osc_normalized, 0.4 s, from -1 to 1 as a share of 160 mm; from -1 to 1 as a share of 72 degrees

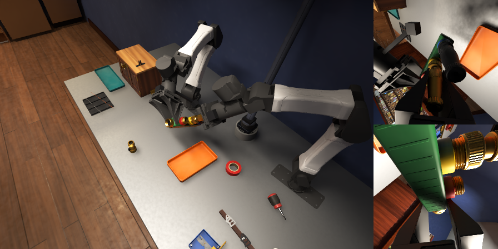R 317 -130 199, 70 65 -30, -34 67 66, 36. L 222 -71 212, 34 -66 -67, 17 74 -65, 25. Camera 650 305 807, -45 -49 -75, -74 67 0

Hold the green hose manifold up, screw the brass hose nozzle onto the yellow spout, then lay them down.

[0.000, 0.000, 0.000, 0.000, 0.000, 0.000, 0.32, 0.018, 0.022, -0.016, 0.229, -0.444, -0.445, 0.43]
